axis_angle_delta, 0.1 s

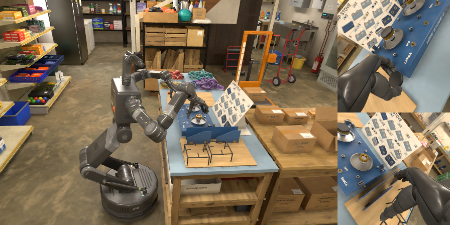R 391 -402 242, 0 0 -100, 99 17 0, 96, tips 15 -12 123, 21 106 124, 4 106 125, -13 107 122, -28 104 102. L 452 119 81, 0 0 -100, -73 69 0, 39, tips 15 -20 124, 24 -74 125, 6 -74 125, -10 -42 56, -22 -42 51. Base. Camera -227 -1550 962, 31 82 -49, 94 -33 3

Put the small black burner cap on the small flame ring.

right position: 0.0 0.0 0.0; rotation: 1.00 0.00 0.03 0.1
left position: -1.5 -6.5 1.2; rotation: -0.81 0.55 -0.21 0.2; gripper: 2.5; thumb: 0.1 -1.6 -0.3; index: -0.1 0.8 -0.2; middle: 0.0 0.7 -0.2; ring: -0.1 0.0 0.1; little: 0.1 0.1 0.1
base: 0.0 0.0 0.0
